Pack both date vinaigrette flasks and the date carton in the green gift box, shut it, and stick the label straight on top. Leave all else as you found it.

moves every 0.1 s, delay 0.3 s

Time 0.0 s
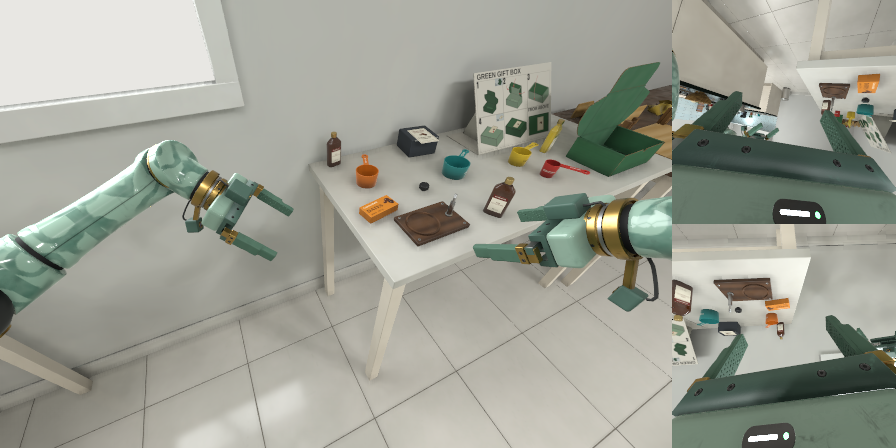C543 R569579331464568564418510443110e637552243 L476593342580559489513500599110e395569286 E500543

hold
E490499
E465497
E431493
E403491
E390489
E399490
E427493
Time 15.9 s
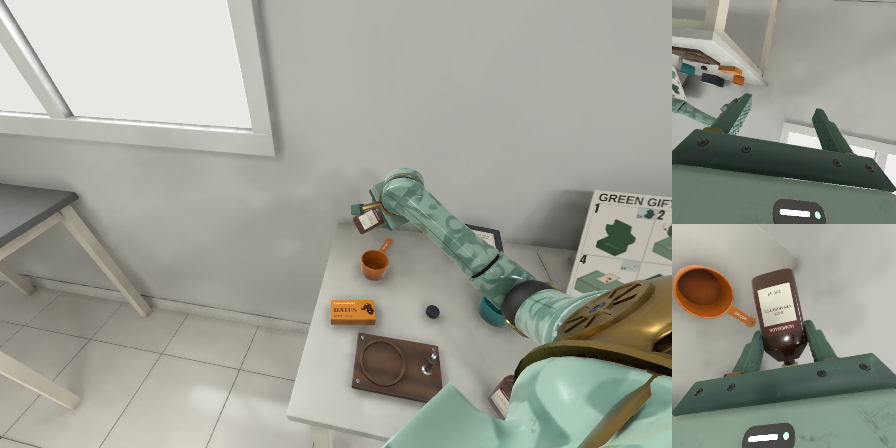C540 R532614397495576564462439569055e580597311 L399616266538550578410500544085e385561157 E466540

R512484461486529524500
R514482457485529522500
R516481455484529520500e535485494
R518480453483529518500e559466496
R520480451482528515500e565454495
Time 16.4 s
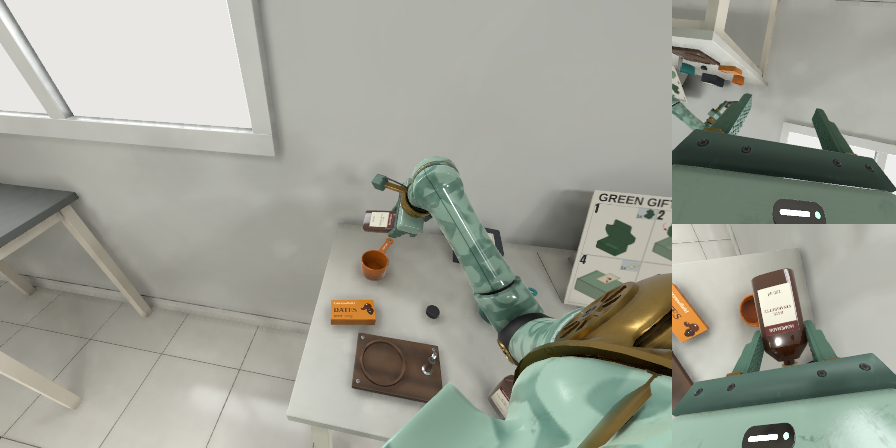C540 R537606378486585551528454584055e578604302 L399615266538550578410500544085e385561157 E466540

R521480449481525511500e559450492
R520481452482522507500e549452490
R512488469488514503500
R504495488
hold
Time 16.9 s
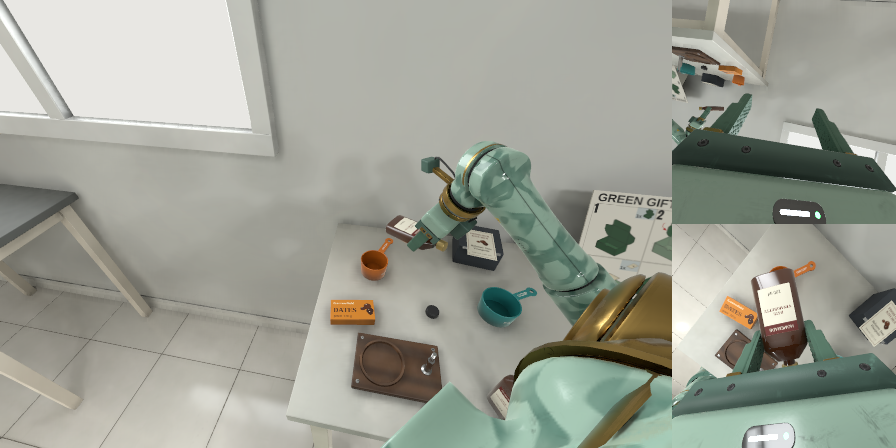C540 R546597353482592534576492564055e602589298 L399616266538550578410500544085e385561157 E466540

hold
hold
B499498499
B497495496
B495491492
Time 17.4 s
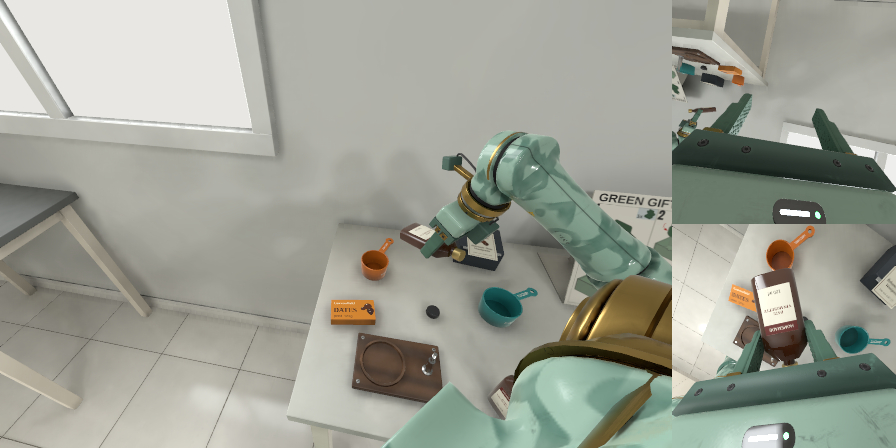C540 R550594345483595526583500555055e610580296 L399616266538550578410500544085e385561157 E466540

B493488488
B490485484
B488482480
R501499499 B486478477
B484475475
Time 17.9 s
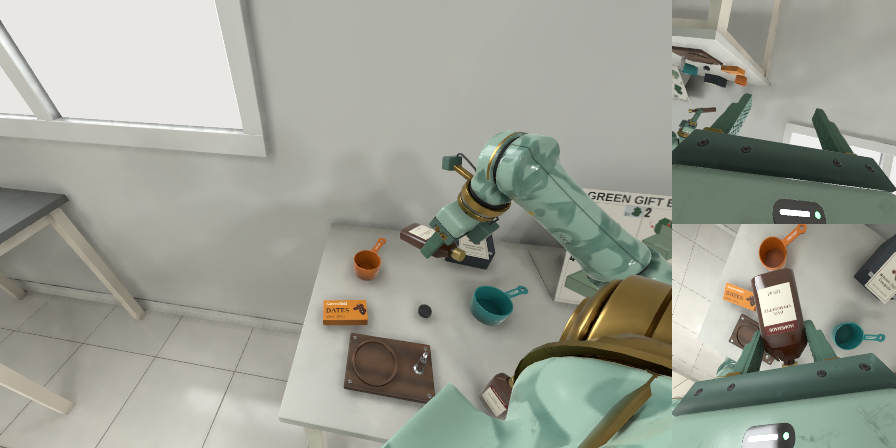C540 R550594345483595526583500555055e610580296 L399616266538550578410500544085e385561157 E466540

B482472472
B480470469
B479468467
B478465464
B477464462
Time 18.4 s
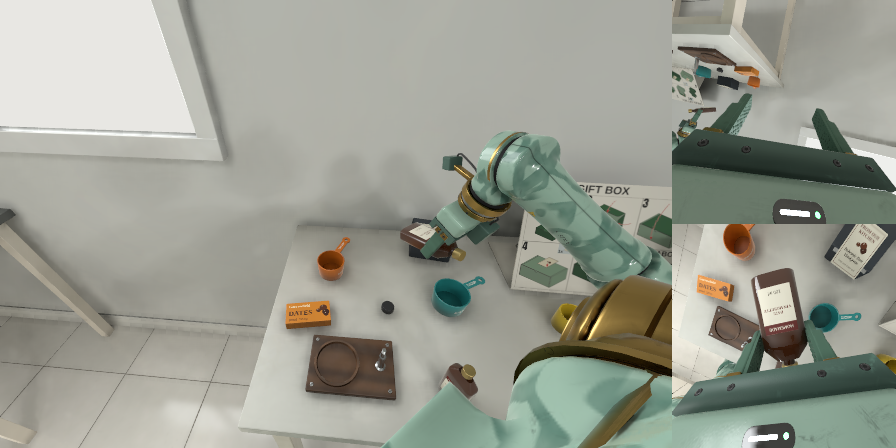C540 R550594345483595526583500555055e610580296 L399616266538550578410500544085e386561157 E466540

B475462461
B474461459
B473460458
B473459457
B472458457
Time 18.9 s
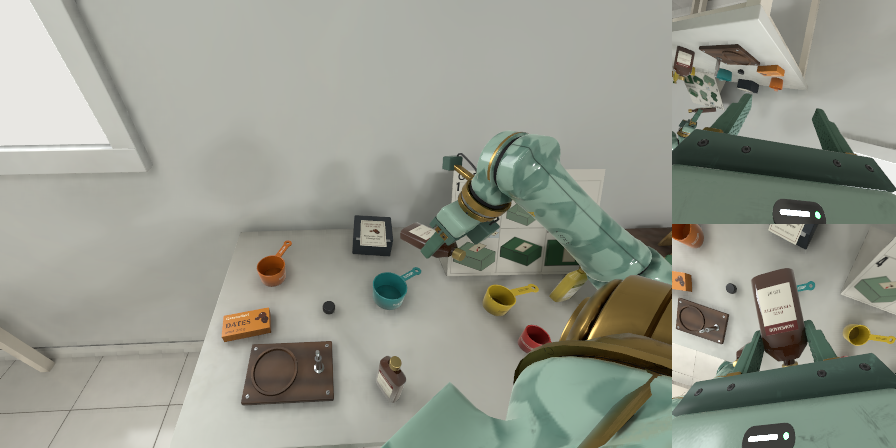C540 R550594345483595526583500555055e610580296 L399616266538550578410500544085e386561156 E466540

B472458457
B472458456
B473459457
B473459458
B474461460
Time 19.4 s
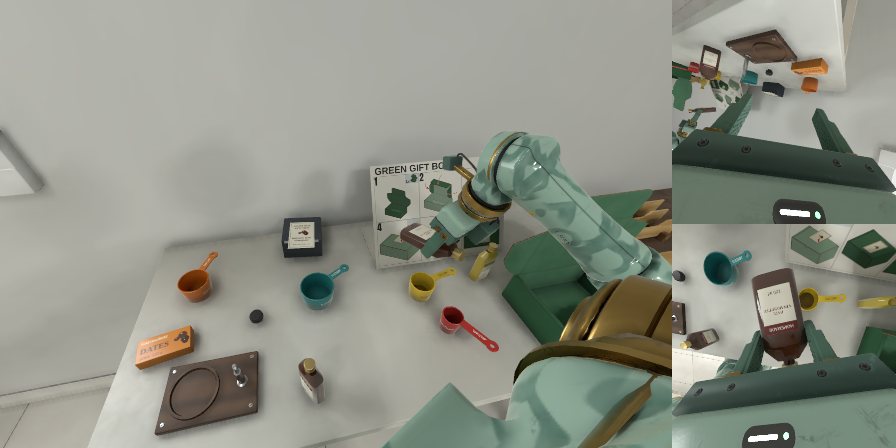C540 R550594345483595526583500555055e610580296 L399616266538550578410500544085e385561157 E466540

B474462460
B476463461
B477465464
B478467466
B480469468
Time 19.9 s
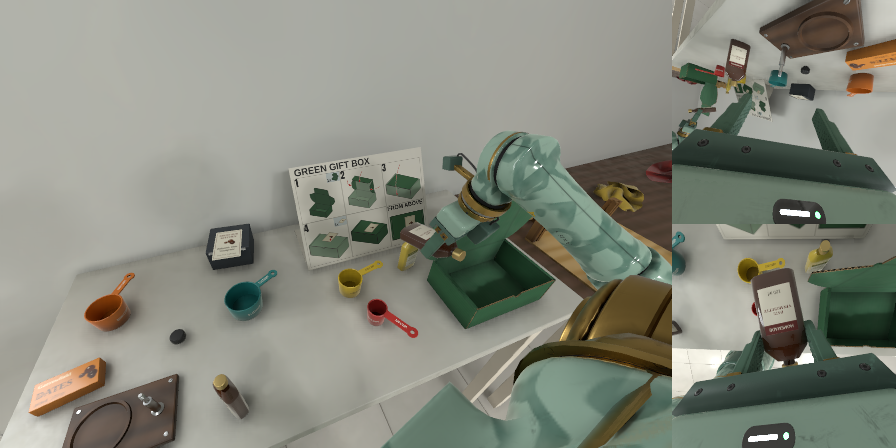C540 R550594345483595526583500555055e610580296 L399615266538550578410500544085e385561157 E466540

B482471470
B484475474
B486478477
B488481480
B489484483
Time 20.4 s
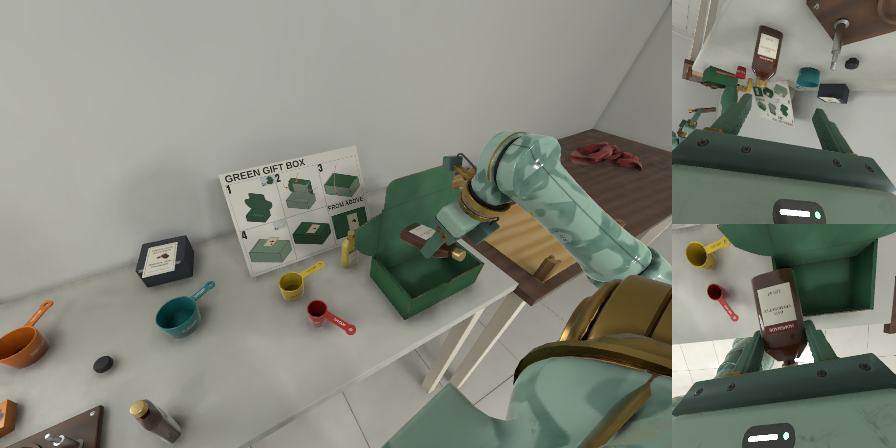C540 R550594345483595526583500555055e610580296 L399615266538550578410500544085e385561157 E466540

B492487487
B494490491
B497494495
hold
hold
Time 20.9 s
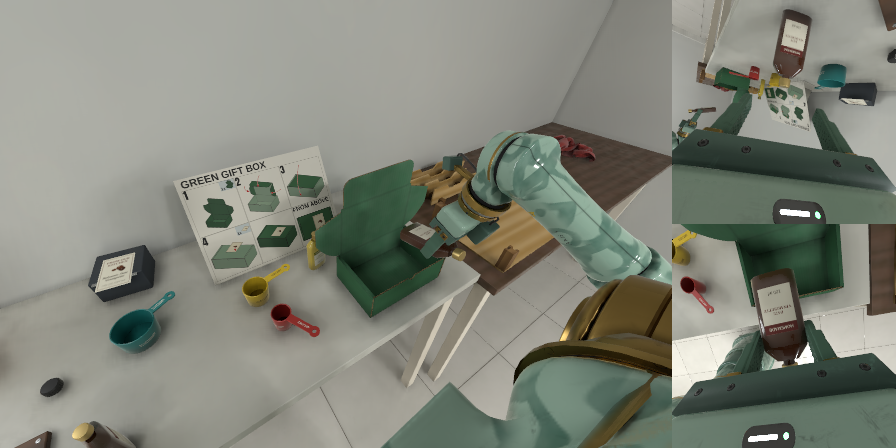C540 R550594345483595526583500555055e609580296 L399615266538550578410500544085e385561157 E466540

hold
hold
hold
hold
hold
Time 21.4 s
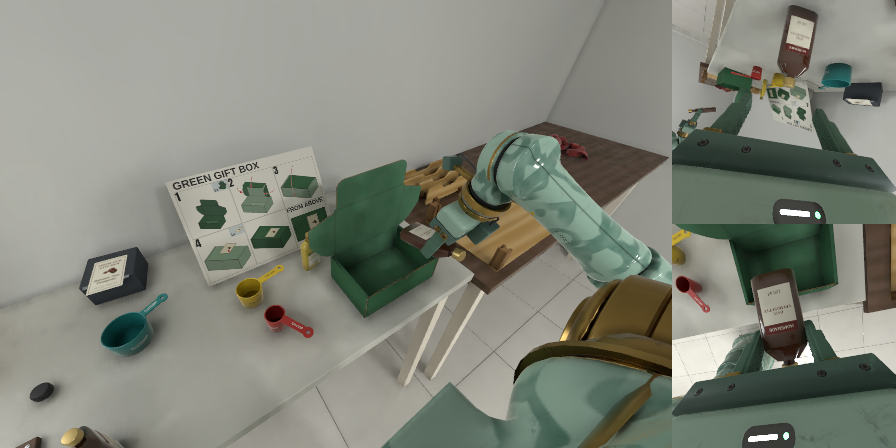C540 R550593345483595526583500555055e610580296 L399616266538550578410500544085e385561157 E466540

E503501
E521505
E552513
E585521
E606527
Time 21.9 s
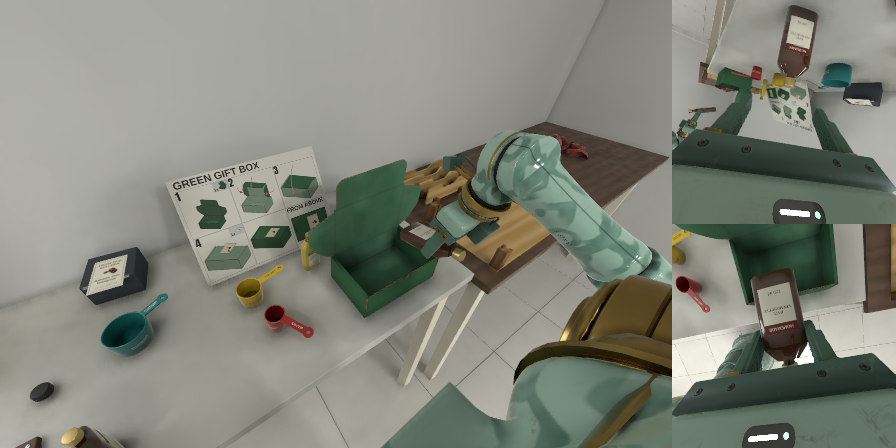C540 R550594345483595526583500555055e610580296 L399615267538550578410500544085e385561157 E466540

E608527
E589522
E557514
hold
hold
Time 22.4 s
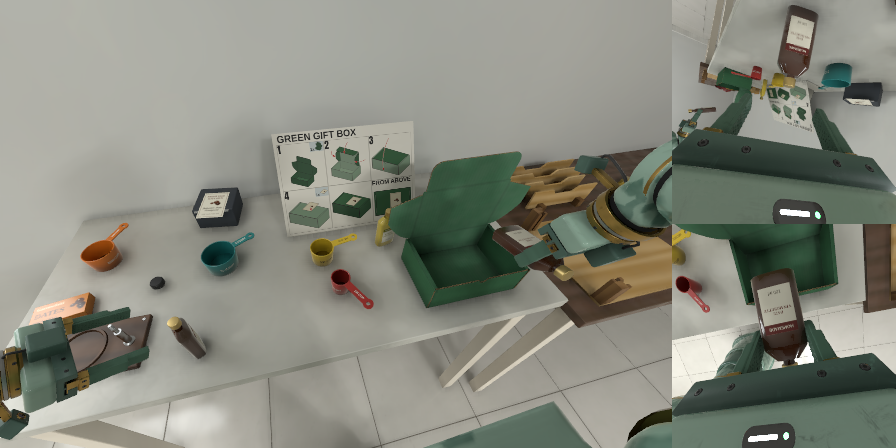C546 R591591318494595531598500518055e627578249 L422613304566550557435500576085e366559209 E489546

hold
hold
hold
hold
L497516501500499500500
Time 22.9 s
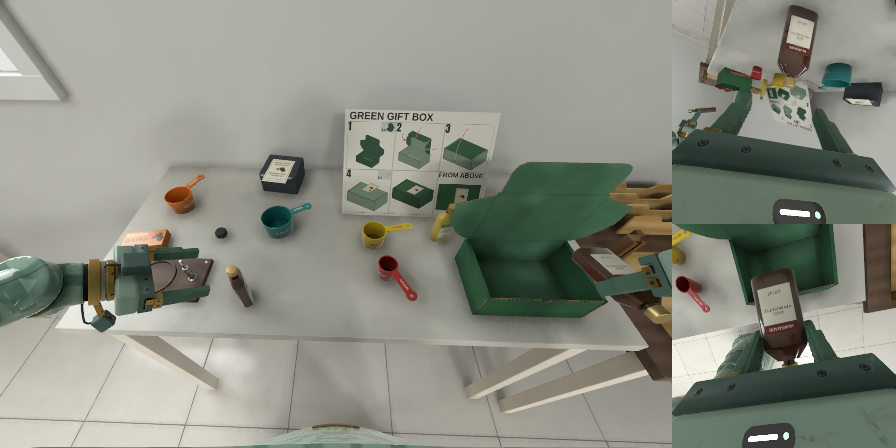C549 R606591299501595531600500498055e628577224 L438613319575550543451500587085e364558237 E500549

L493531503500498500500
L491539504500497500500
L492536504
L495523502
L498508500
hold
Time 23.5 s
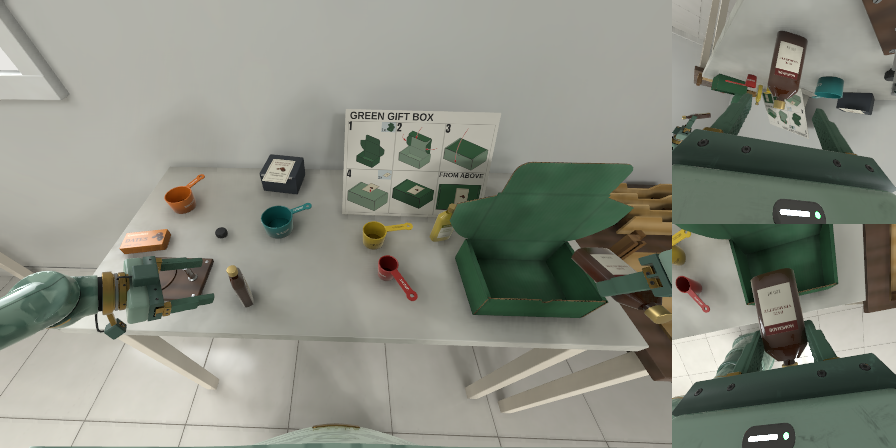C549 R606591299501595531600500498055e629577224 L435625321574550545448500586085e367566235 E500549

hold
hold
L500499500500499500500
L507503503500501500500
L520510506500505500500
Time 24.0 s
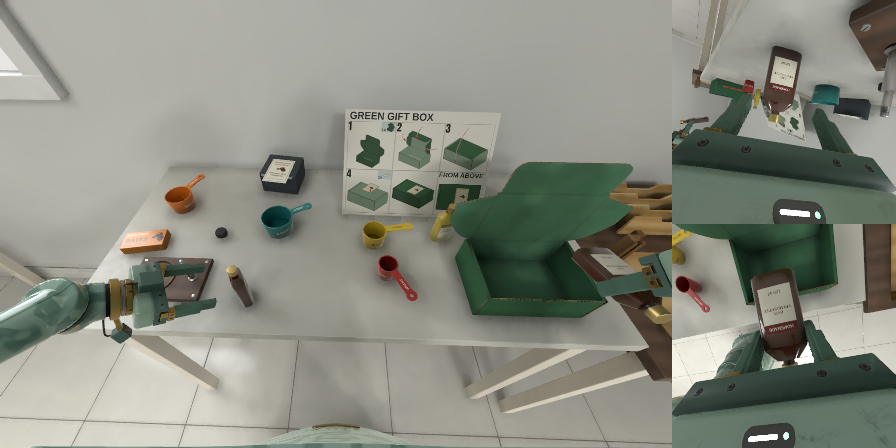C549 R606591299501595531600500498055e628577224 L434629321574550545448500586085e369571235 E500549

L527514509500506500500
L525513509
L520511508
L517510508
L512508506
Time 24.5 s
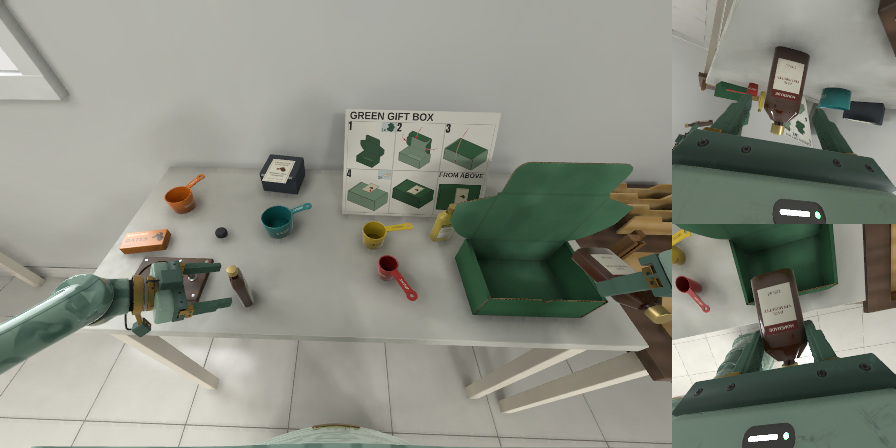C549 R606591299501595531600500498055e628577224 L443633324577550541453500588085e372577239 E500549

L505504503
L501501500
L499500500500501500500
hold
L500499500
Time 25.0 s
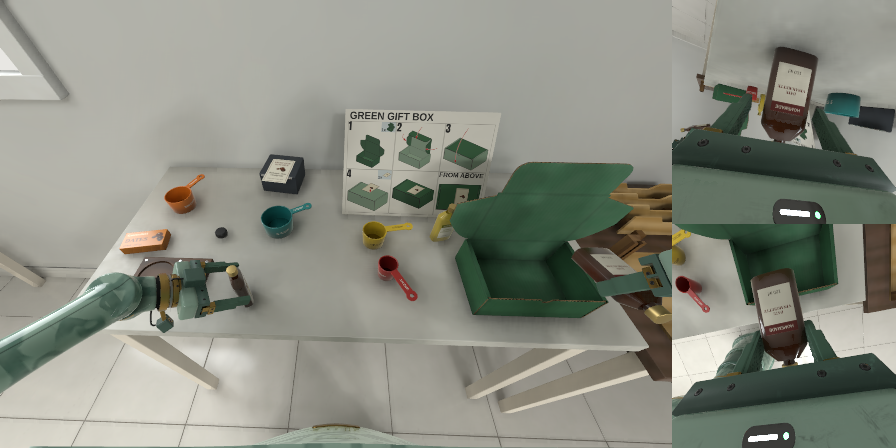C549 R606591299501595531600500498055e628577224 L449637327577550541453500588085e377584243 E500549

hold
L500499499500500500460
L500500500500500500460
L500500500500500500460
L500500500500500500460
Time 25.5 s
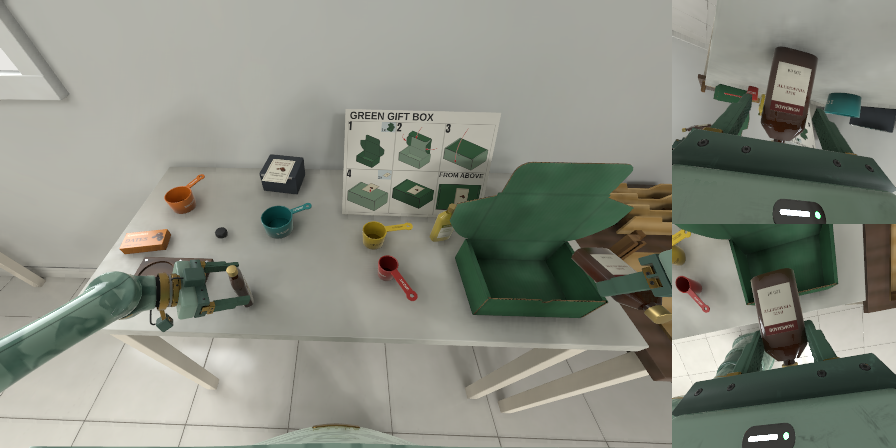C549 R606591299501595531600500498055e628577224 L449637327577550540454500589085e377584244 E500549

L500500499500500500490
L500500499500500500490
L500500500500500500490
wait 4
R510513513 L499483499
R520527526500501500500 L497466499
R525533532e478534521 L495456497501502502500
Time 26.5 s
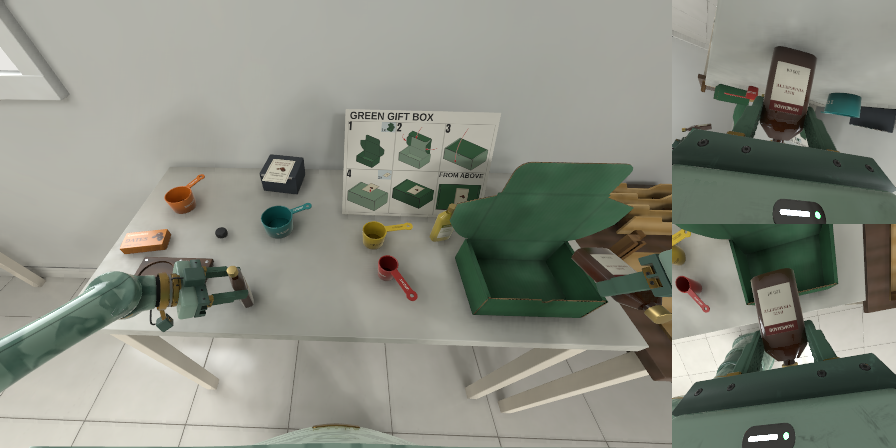C549 R606591299501595531600500498055e628577224 L449637327577550540454500589054e377584244 E500549

R525533532e473535524 L493457494503505504500
R524532531501501499500e471532526 L493471490506512510500
R522530529501502499500e472527527 L493486488510520517500
R514520519 L492498488513526521500
L490503489514528523500
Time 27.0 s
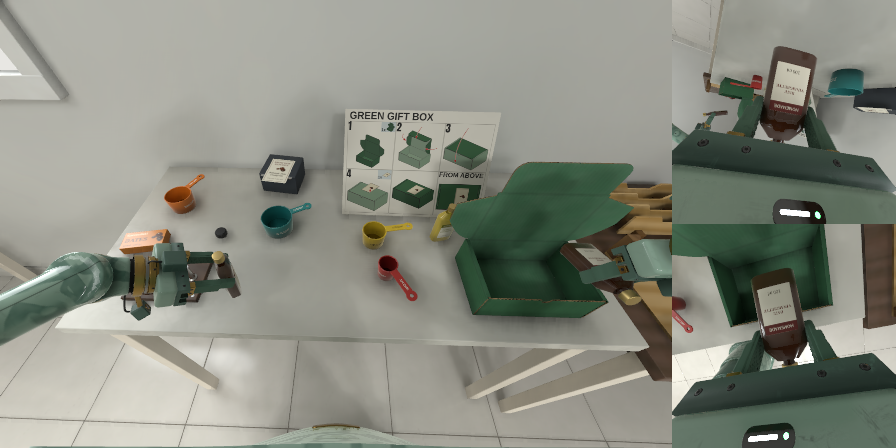C549 R617605312500595530600501497055e621589232 L446620325576553538458495591054e370572244 E500549

L488504489515528525500
L485503490515528525500
L483502494514528525500
L482501497514528524500
L480499499515528525500
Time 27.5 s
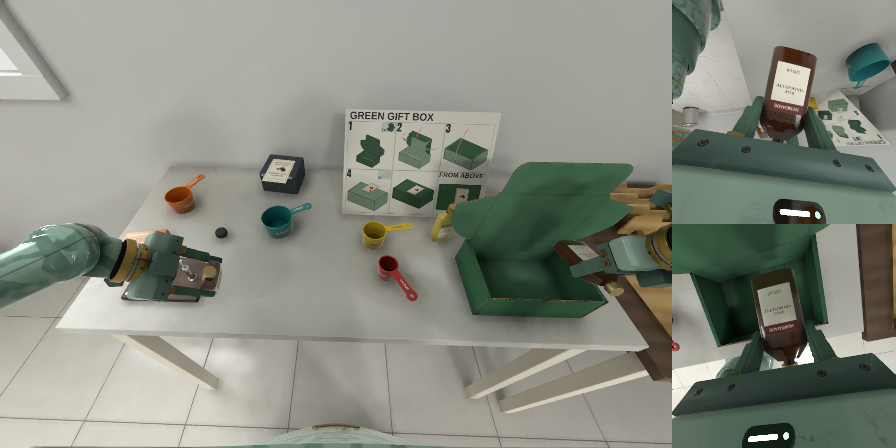C549 R622612319502595531600500496055e613596240 L441620319563575521511465593054e368565247 E500549

L479497501515528525500
L479496504514528525500
L479494507514528525500
L479491510515528524500
L480489511515528524500
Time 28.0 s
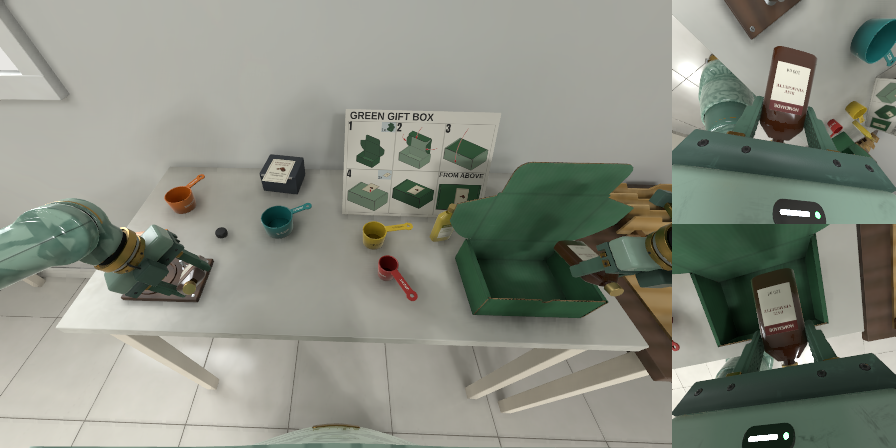C549 R622612319502595531600500496055e613596240 L431619318534592518570462561054e368563250 E500549

L481487512515528525500
L483485513514525523500
L490490509509516515500
L497496503
hold
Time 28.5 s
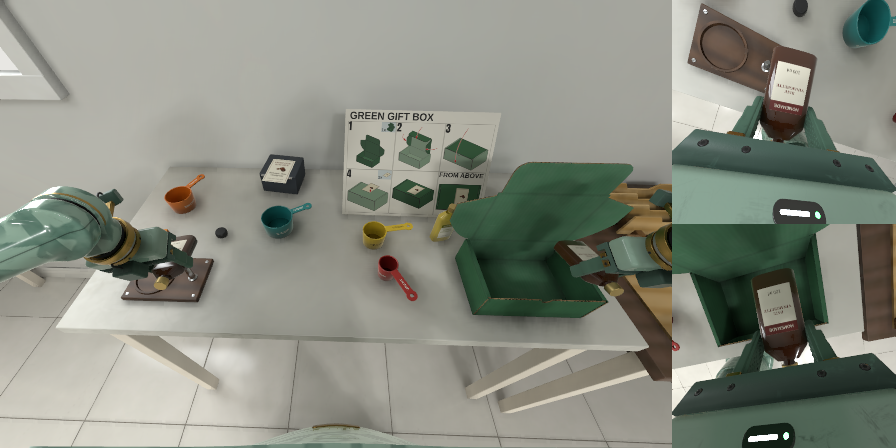C549 R622612319501595531600500496055e613596240 L420614324505594534599492509054e368561252 E500549

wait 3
R501499500
hold
hold
R500499499
hold
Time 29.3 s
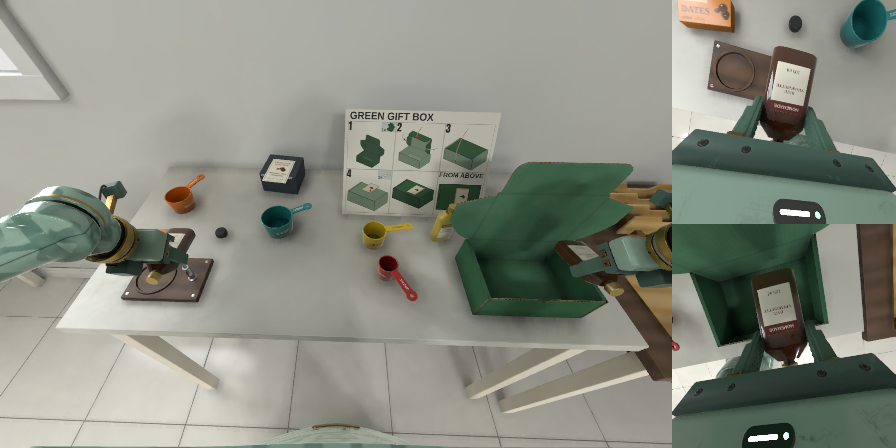C549 R622612319501595531600500496055e613596240 L419613326500592539600500499054e368561252 E500549

R500502502
R501515515504499500500
R501531529508499500500
R501541533509499499500
R501544528508500499500
R500548517505500499500
R500550508
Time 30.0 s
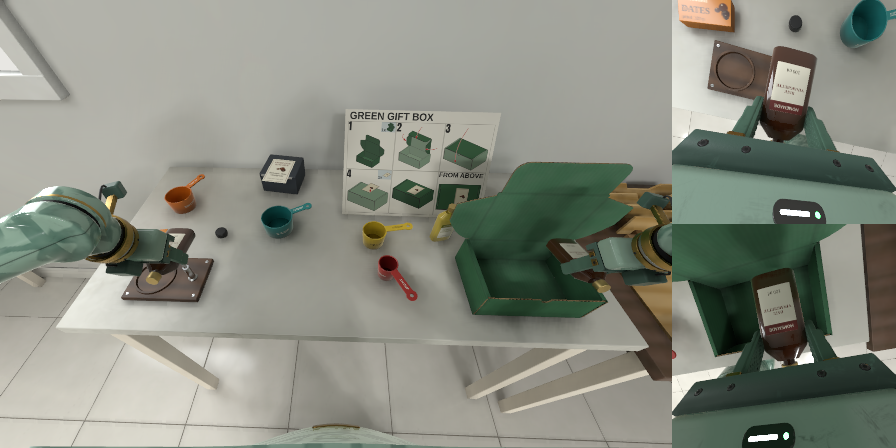C549 R623618325500593536600501497055e606601243 L419613326500592539600500499054e368561252 E500549

R500546503
R500537501e489506497
R500527500
R500519500501500500511
R500510499
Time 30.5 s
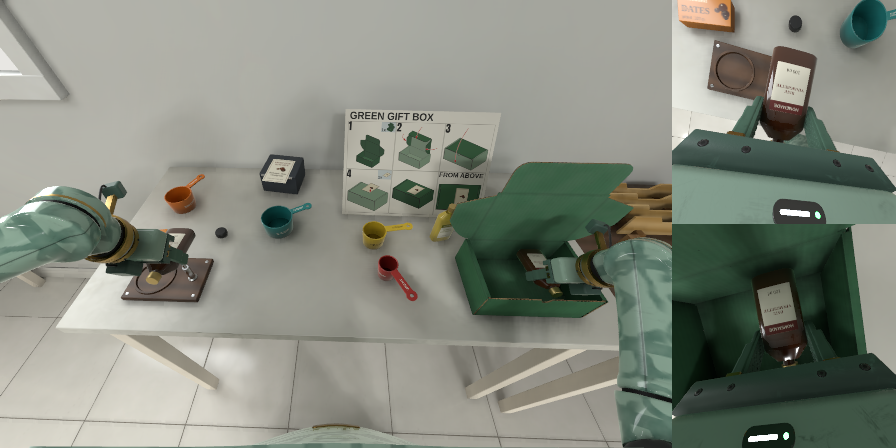C549 R623643334501591542600500497055e596607244 L419613326500592539600500499054e368561252 E500549

hold
hold
hold
hold
R500483498
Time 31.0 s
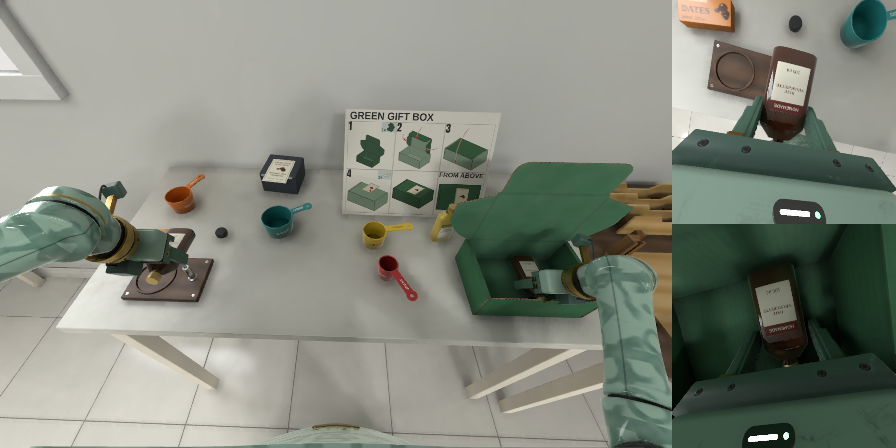C549 R623652334501590543600500497066e594609244 L419613326500592539600500499054e368561252 E500549

R500464495
R501451491
R499448490
R492451491501496499500e508496500
R482458494503491499500
R465470500506484498500
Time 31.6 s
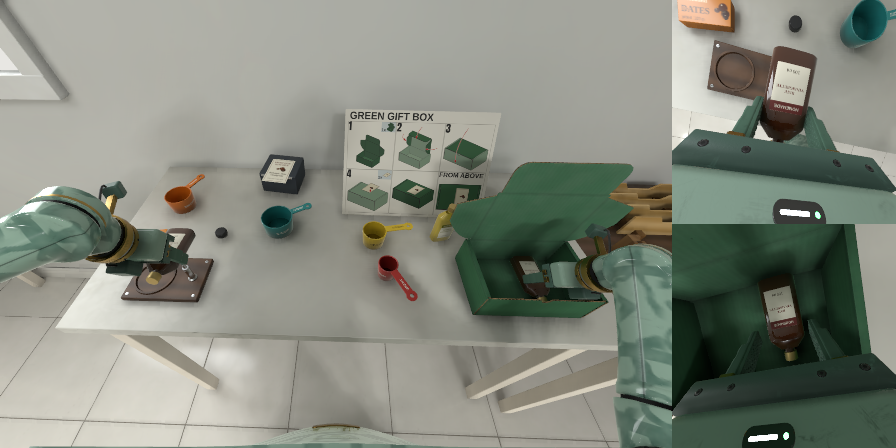C549 R623640332501590543600500497066e596608243 L419613326500592539600500499054e368561252 E500549

R451480504508477497503e493504494
R443486503508474498500e489506495
R440488501507474499500e491505497
R440490498505474499500e494503499
R440491495503474499500e496501502
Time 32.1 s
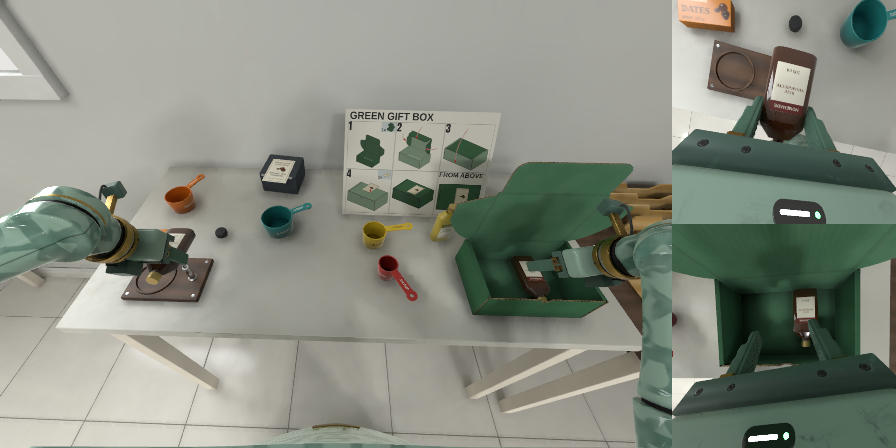C549 R609621330494587549598496518069e597607241 L419613326500592539600500499054e368561252 E500549

R440491491501474500500e499500505
R440492488499475501500e501499509
R441493486497476501500e503497513
R442494483495477501500e505494517
R442494480493477501500e506493521
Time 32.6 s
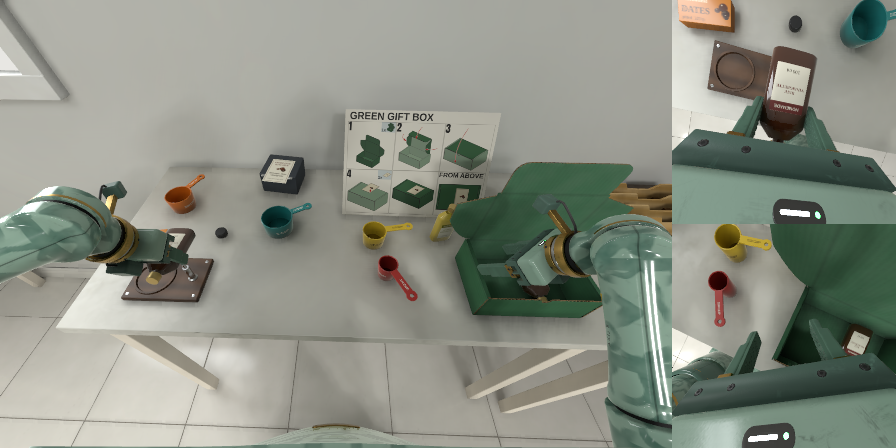C549 R578616329474583548580491560069e594609241 L419613326500592539600500499054e368561252 E500549

R448495480493480501500e505492524
R467497486495487501500e503495517
Re501498507
R498499498
hold
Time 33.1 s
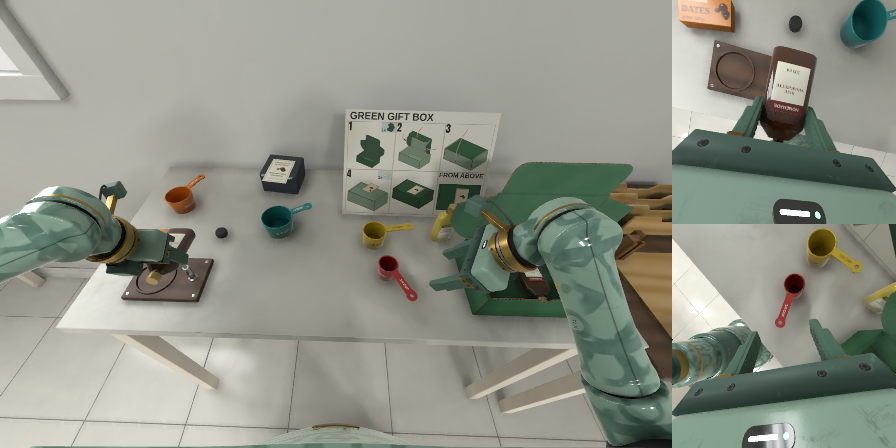C549 R549613320458586527550498587069e596606250 L419613326500592539600500499054e368561252 E500549

hold
B502504504
B506510511
B510518519
B514525527
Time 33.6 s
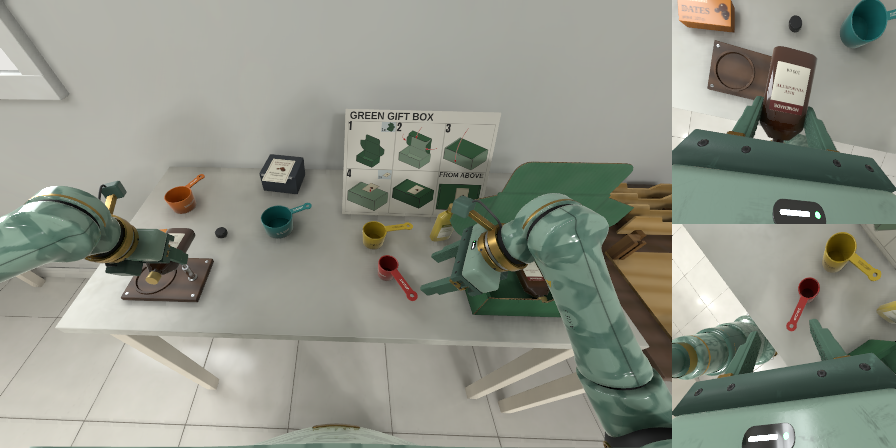C549 R546612318456587523546500589069e596606252 L419612326500592539600500499054e368561252 E500549

B518532534
B521539540
B524545547
B526550552
L498500500 B528553555
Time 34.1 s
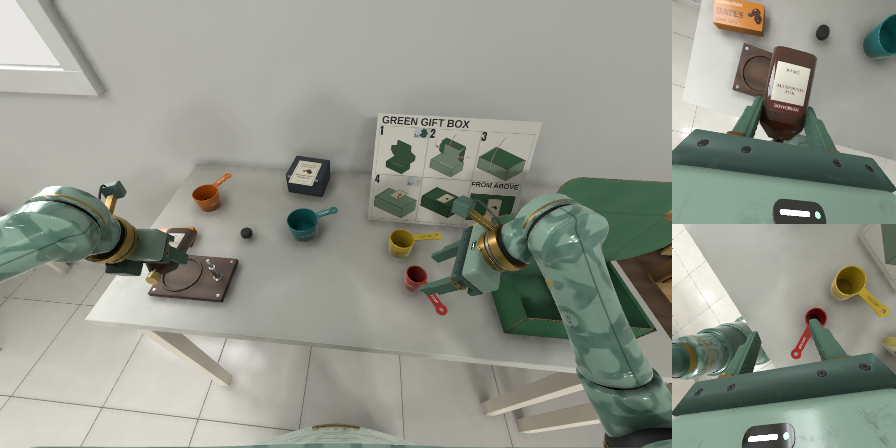C549 R545613318456587523546500589069e596606252 L418612326500592539600500499054e368561252 E500549

B529556558
B529557559
B530558560
B530557559
B529555557
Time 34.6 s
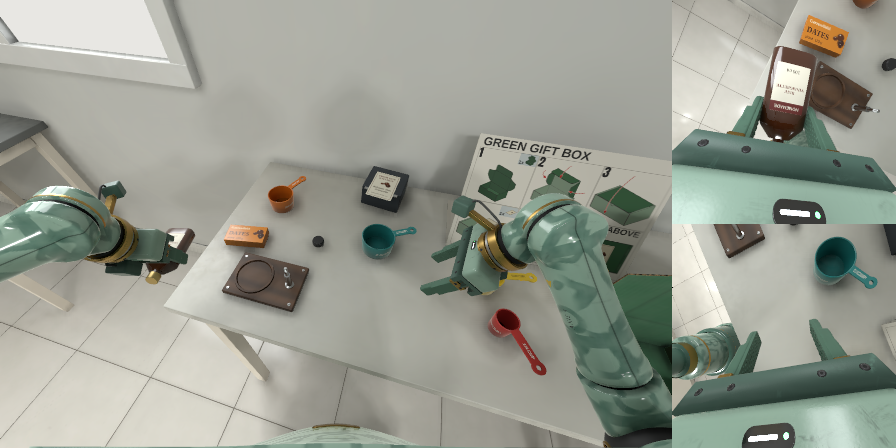C549 R546613318456587523546500589069e596606251 L418612326500592539600500499054e368561252 E500549

B527552554
B525548550
B522543544
B520537539
B517530532
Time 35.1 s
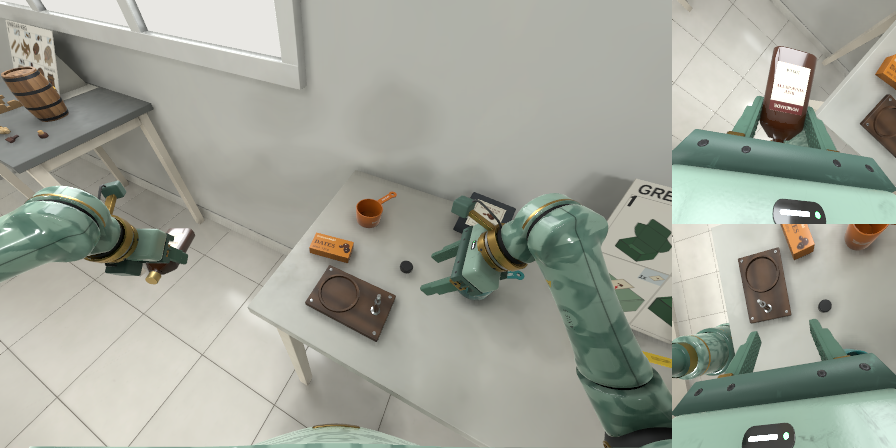C549 R546613318456587523546500589069e596605251 L419613326500592539600500499054e368561252 E500549

B513523524
B509516516
B504508508
hold
hold
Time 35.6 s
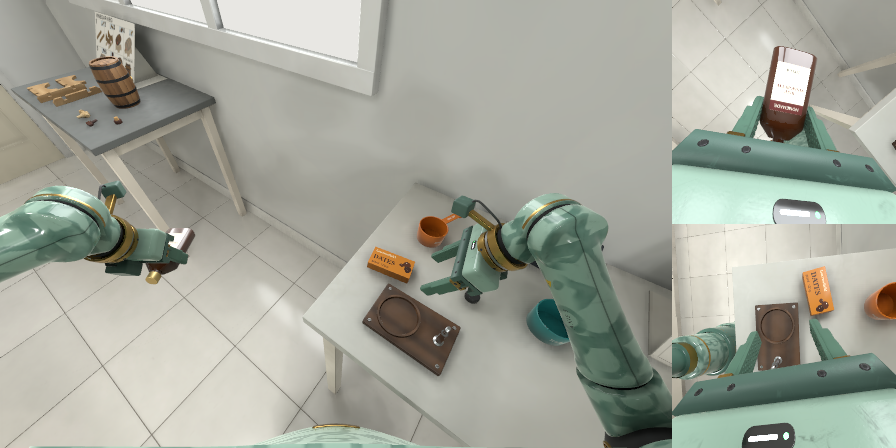C549 R546613318456587523546500589069e597605251 L419613326500592539600500499054e368561252 E500549

hold
hold
hold
hold
hold
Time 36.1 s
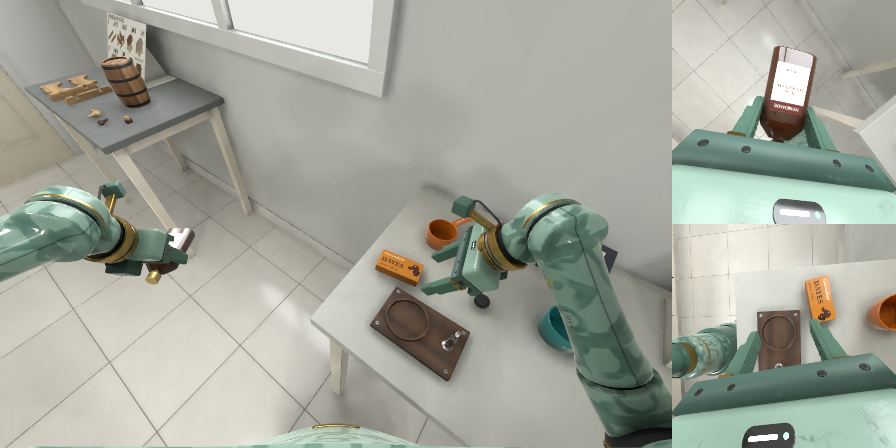C549 R546613318456587523546500589069e596606252 L418612326500592539600500499054e367561252 E500549

hold
hold
R499513517
R500526534
R499532542e466509516
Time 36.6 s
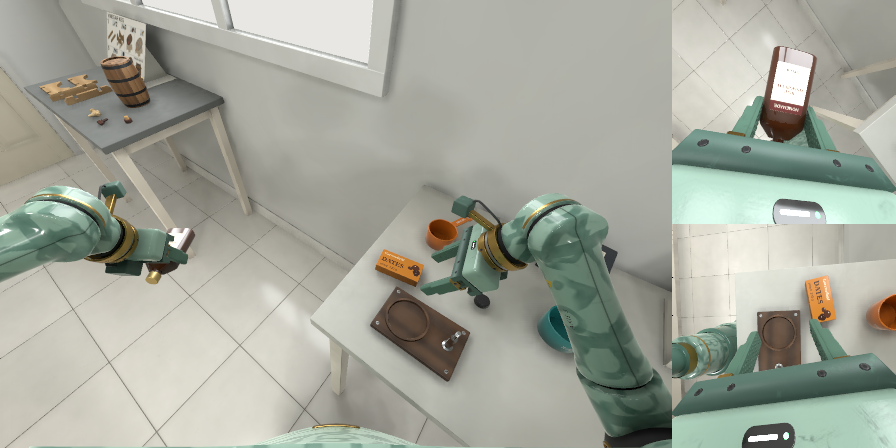C549 R546613318456587523546500589069e596606252 L418612326500592539600500499054e368561252 E500549

R499532542e467506517
R499532541e470503520
R500530538e477499520
R500519524
R500506509
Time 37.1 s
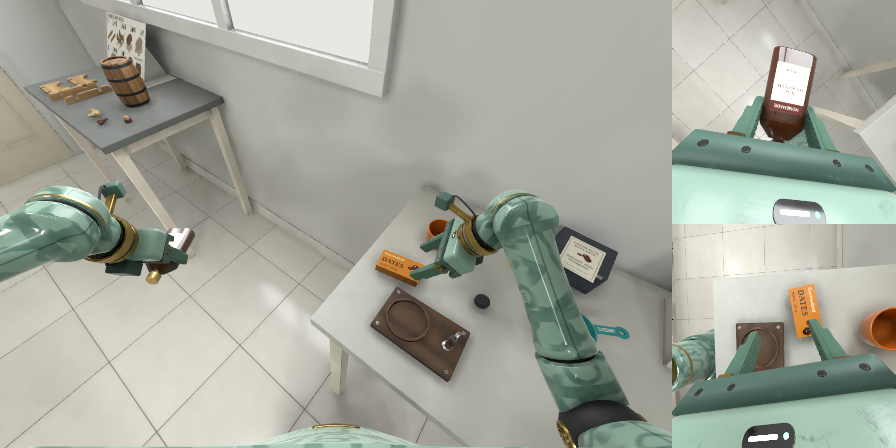C549 R545625334455587522546501589069e584609258 L418613326500592539600500499054e368561252 E500549

hold
hold
hold
hold
R500500501
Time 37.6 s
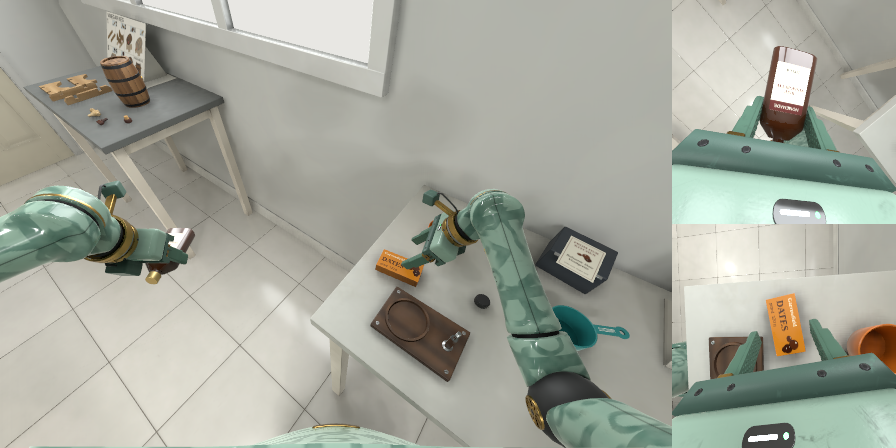C549 R545633345455587523546500589069e578608264 L418612326500592539600500499054e368561252 E500549

hold
hold
hold
R494516503
R487532506
R484536507
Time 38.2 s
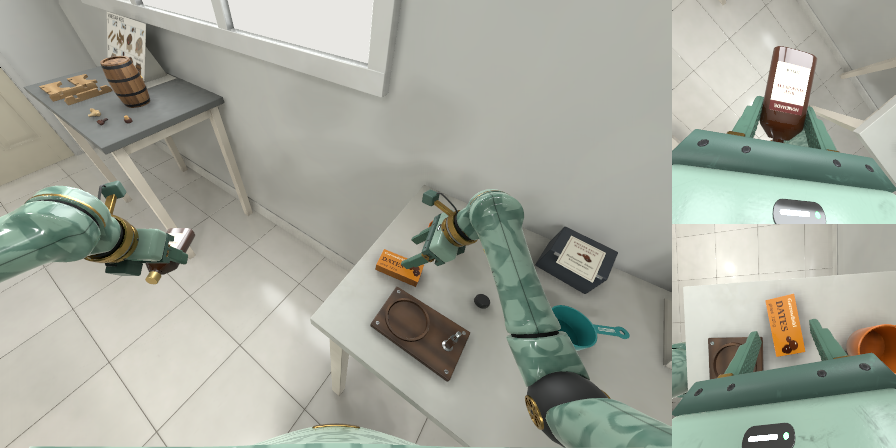C549 R545633345456587523546500589069e578608264 L418612326500592539600500499054e368561252 E500549

R486532506
R488526505501501499500
R490521505
R493512503
R498504501
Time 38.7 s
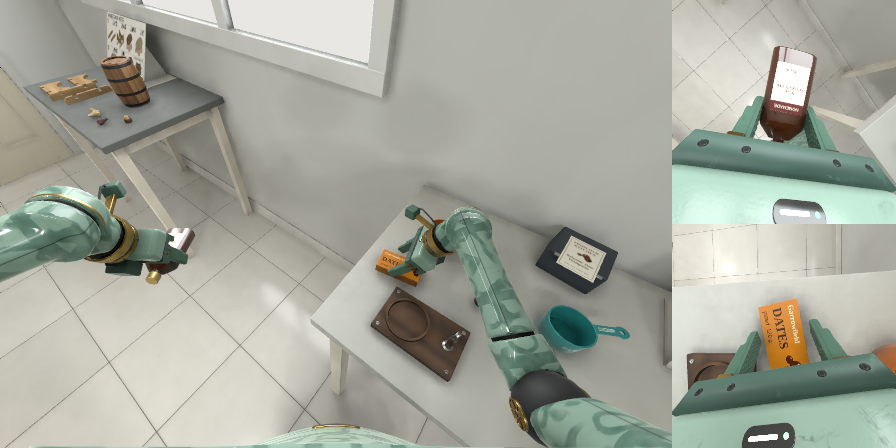C549 R539648348456587523546500589069e573609264 L418612326500592539600500499054e368561252 E500549

hold
hold
hold
R500500500500500500460
R500500500500500500460
R500499500500500500460
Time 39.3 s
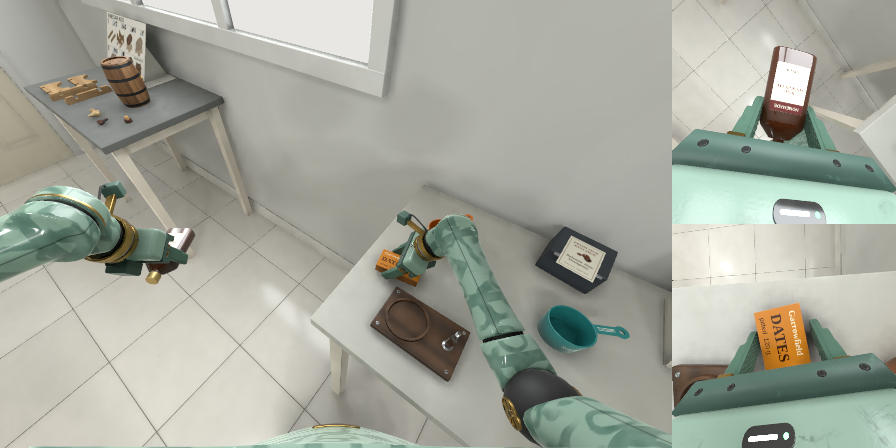C549 R537652349456587524547499588069e570609264 L418612326500592539600500499054e368561252 E500549

R500499499500500500490
R500499499500500500490
R500500500500500500490
hold
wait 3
R501483499e499500501 L523500501500502500500
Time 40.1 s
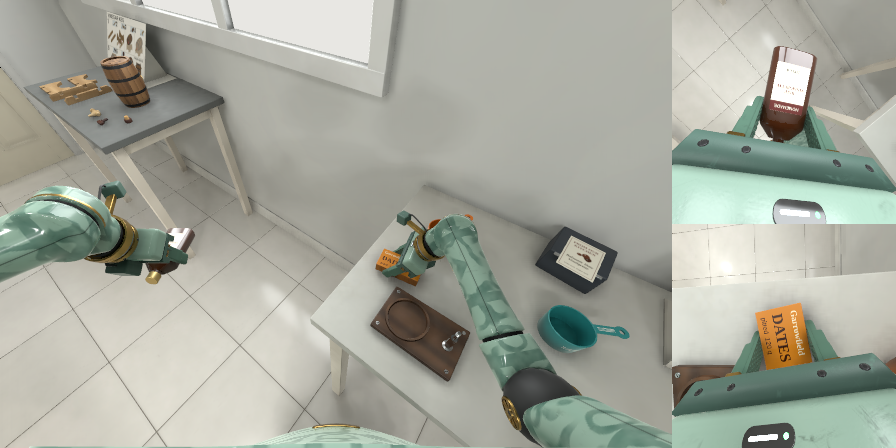C549 R536652349456587524547499588056e570609265 L418612326500592539600500499054e368561252 E500549

R503466498e501499502 L547500503500505500500
R508455498500501501500e505497505 L559499504500506500500
R513451499499503501500 L558499504500506500500
R521451502499508500500 L557500504500507499500
R529453506498514499500 L554500503500507499500
R534457508498519499500 L535499502
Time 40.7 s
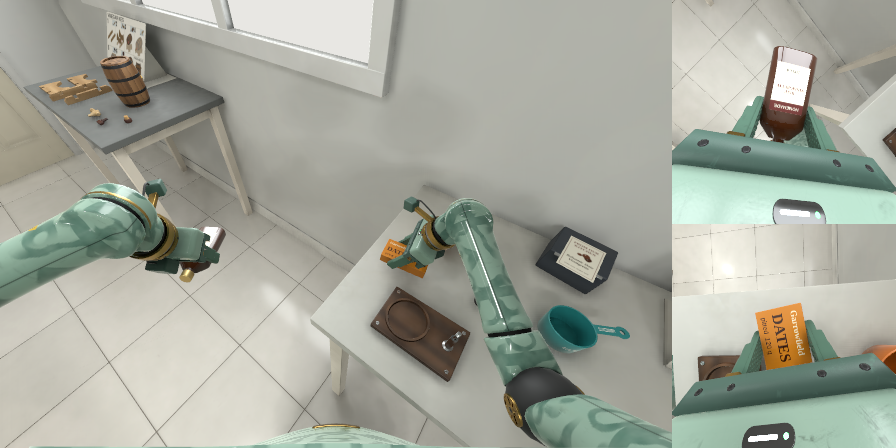C549 R539639348456587524548500588056e571609265 L437612327502592539600500493054e375570262 E500549

R537458509498521499500e515488513 L513499500501501500500
R538458509498521499500e516486515 L501499499
R538458508498521499500e520484517
R539458508498521499500e523481517
R540459508498521499500e525477516
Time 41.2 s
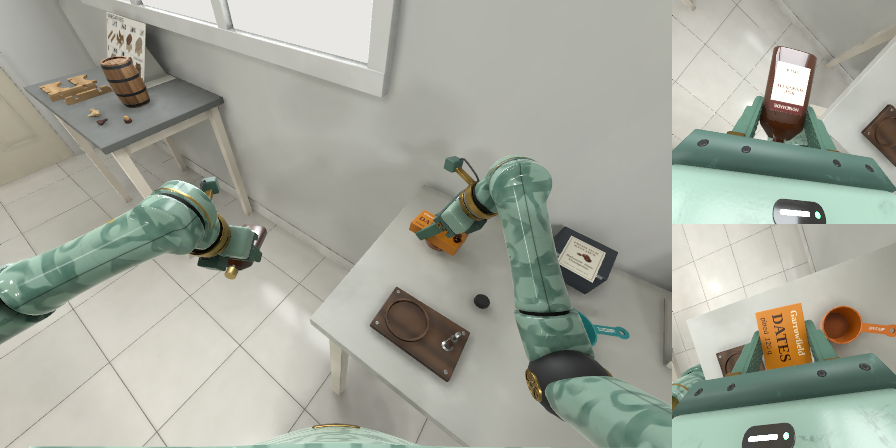C549 R555616352466588533572501570056e579604270 L454613328506592539599500486054e388578275 E500549

R540458506498521499500e535471514
R540459504498521499500e542466511
R540459504498521499500e544460508
R540460504498521499500e541456505
R540459502498521499500e535456504
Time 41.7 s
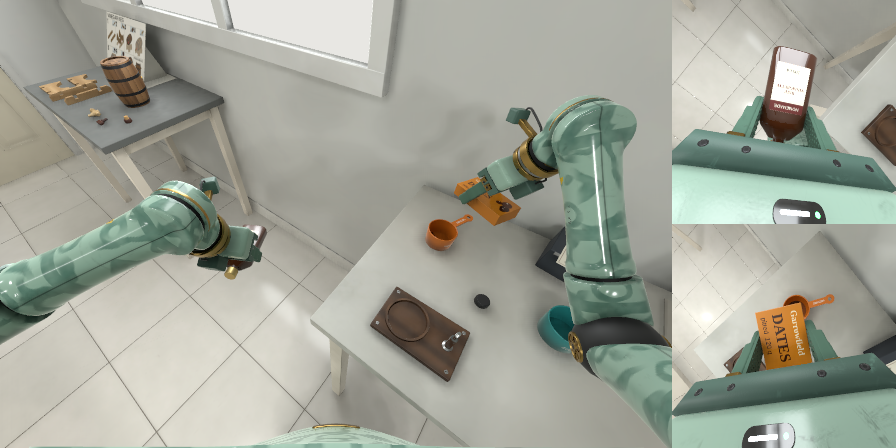C549 R575594356482590540593501538056e592593278 L455613328506592539599500486054e388578275 E500549

R540459501498520499500e532454502
R540459500498520499500e528454500
R538461499499520499500e524455498
R524475499500513500500e514471498
Re506489498
